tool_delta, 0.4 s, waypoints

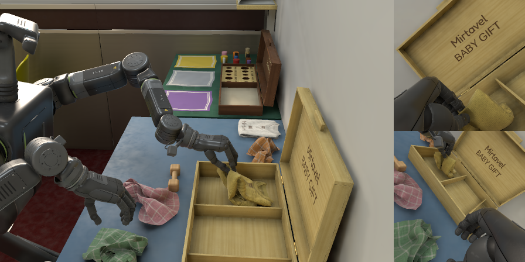R -207 589 691, 0 100 0, 95 0 31, 42, tips 15 18 124, 21 75 125, 4 75 125, -12 76 121, -28 78 109. L 93 650 979, 50 86 -7, -85 51 12, 0, tips 19 -40 124, 19 -56 127, 3 -49 125, -13 -47 121, -27 -49 109. Base. Camera 1561, -1 47 88, 100 1 0

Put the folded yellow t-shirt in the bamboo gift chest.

R500500500t500500500i500500499m500500500r500500500l500500500 L500529508488503506500t500468483i500523490m501508495r500500500l500500500 B500500500
